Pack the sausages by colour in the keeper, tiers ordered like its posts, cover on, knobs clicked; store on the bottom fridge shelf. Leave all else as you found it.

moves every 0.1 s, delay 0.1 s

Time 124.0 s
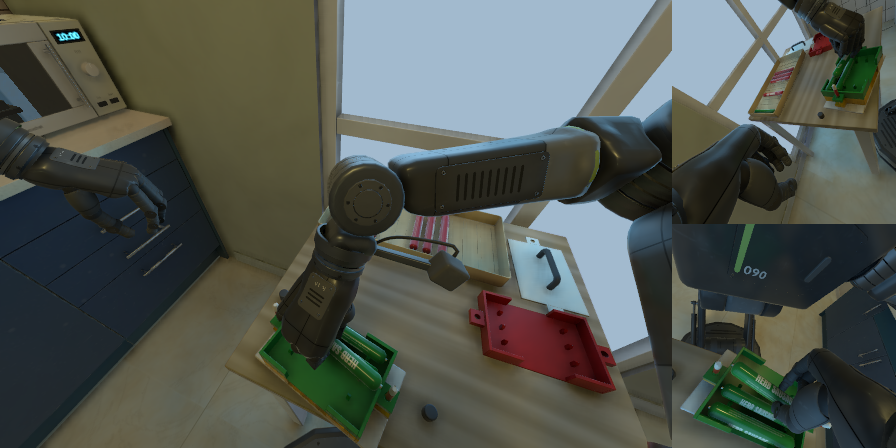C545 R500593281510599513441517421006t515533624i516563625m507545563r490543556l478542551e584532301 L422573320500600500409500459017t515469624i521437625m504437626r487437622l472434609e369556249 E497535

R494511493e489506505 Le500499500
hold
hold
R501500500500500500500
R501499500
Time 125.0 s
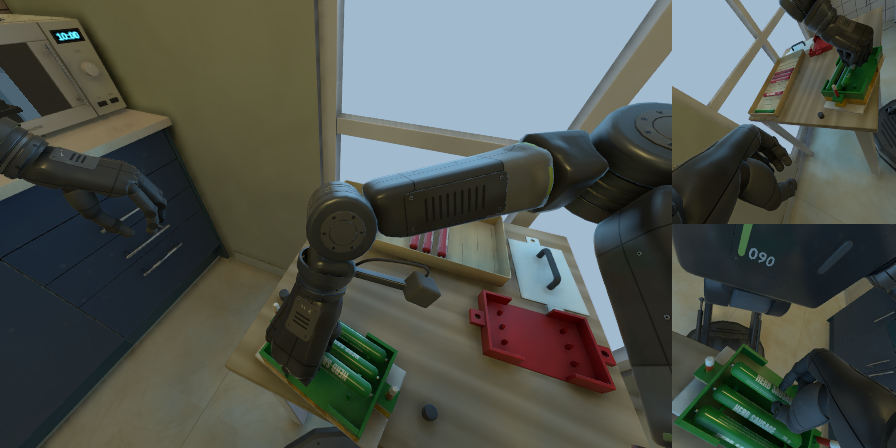C545 R497598279510598514447517417006t515533624i516563625m507545563r490543556l478542551e578535304 L422573319500600500409500459017t515469624i521437625m504437626r487437622l472434609e369555249 E497535

R502512500
R501512499
R501509499
R501507499
R500503499
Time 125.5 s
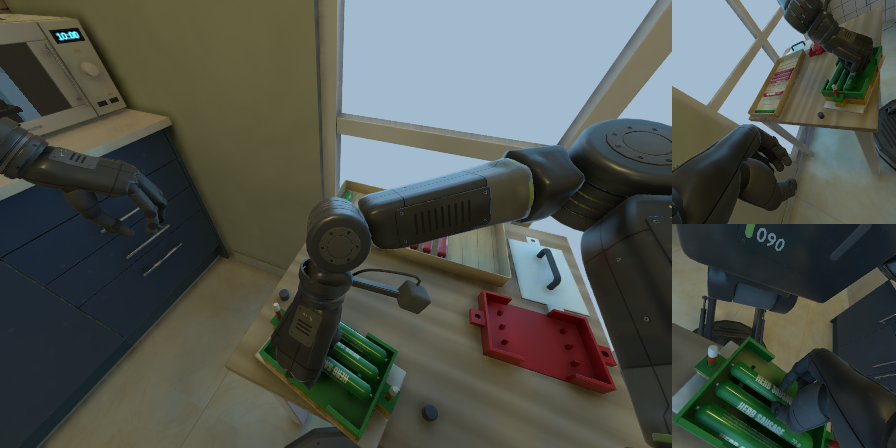C545 R497605280511599513449517416006t515533624i516563625m507545563r490543556l478542551e577539305 L422573319500600500409500459017t515469624i521437625m504437626r487437622l472434609e369555249 E497535

Rt503511497i502487496
hold
hold
hold
R502500499
R503500499
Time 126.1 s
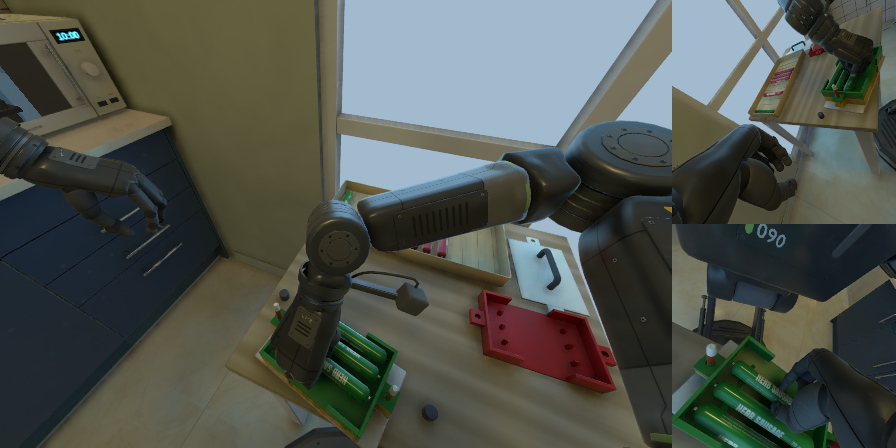C545 R497606280511599513449517416006t516533624i516563625m507545563r490543556l478542551e576539305 L422573319500600500409500459017t515469624i521437625m504437626r487437622l472434609e369555249 E497535

R503500500
hold
hold
Rt501508498i501490497
Rt500503499i500497499
Rt500499500i500501500
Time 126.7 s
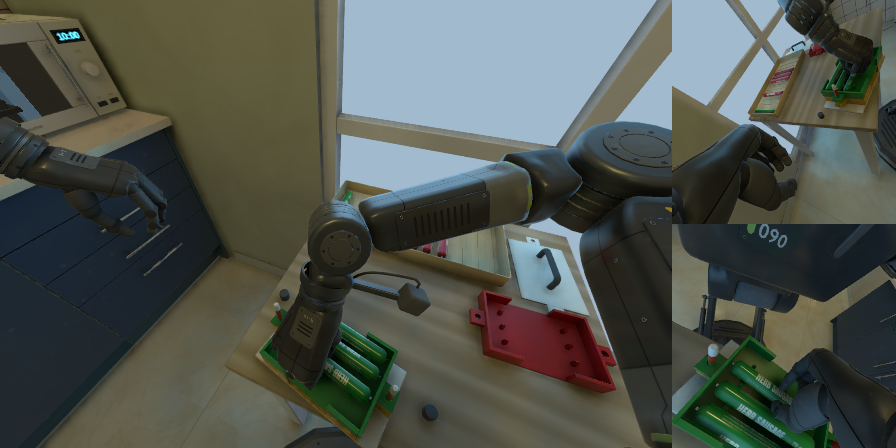C545 R497606280511599513449517416005t516534624i516563625m507545563r490543556l478542551e577539305 L422573319500600500409500459017t515469624i521437625m504437626r487437622l472434609e369555249 E497535

Rt500498500
Rt500497500i501500500
hold
hold
Rt501496501
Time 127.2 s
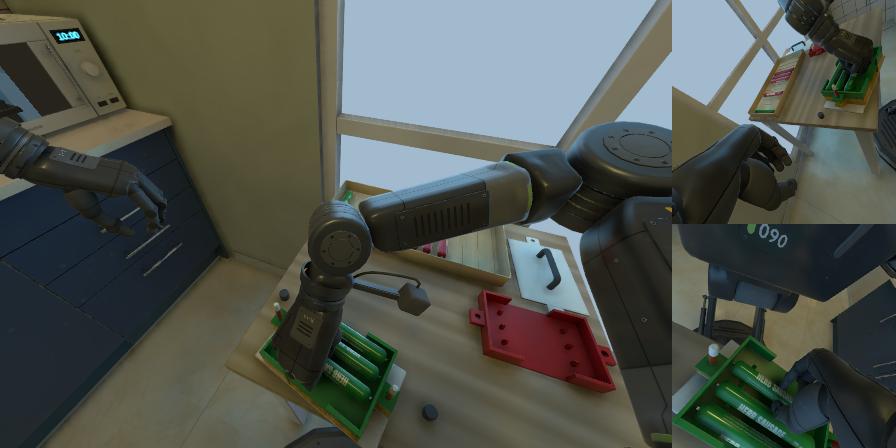C545 R498606280511599513449517416007t515534623i516566626m507545563r490543556l478542551e577539305 L422573319500600500409500459017t515469624i521437625m504437626r487437622l472434609e369555249 E497535

R502498500i500499499
R502491501t501495501e501492498
R502484505500502501500
R503481516499507503500t500496501
R505483527499511505500i499499500m500499504r500500503l500498503
